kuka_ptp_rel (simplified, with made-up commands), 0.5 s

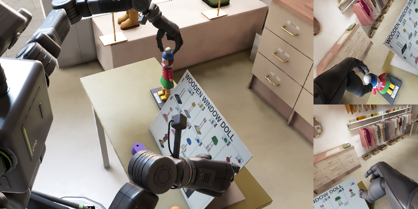R joints 86 50 -59 110 -121 65 -81, 570 -129 376, 28 70 -65, 93 -37 0, 24, tips 15 20 124, 15 74 125, 6 43 74, -10 40 66, -21 39 60. L joints 131 88 -114 99 90 -65 4, 458 490 271, 0 0 -100, -99 12 0, 33, tips 15 -23 124, 24 -71 126, 6 -71 125, -10 -40 66, -21 -40 59. Torso joints 245. Base. Camera 424 -565 982, -1 72 -70, 100 2 1

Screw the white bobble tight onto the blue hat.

R: PTP_REL {A1 0.11, A2 0.03, A3 -0.14, A4 0.00, A5 0.03, A6 -0.06, A7 0.05}
R: GRIP(24.5)
L: PTP_REL {A1 3.84, A2 -10.55, A3 -8.28, A4 6.90, A5 -22.54, A6 -21.80, A7 67.28}
L: GRIP(33.0)
L: SET_little({little_x -0.4, little_y 1.1, little_z 1.0})
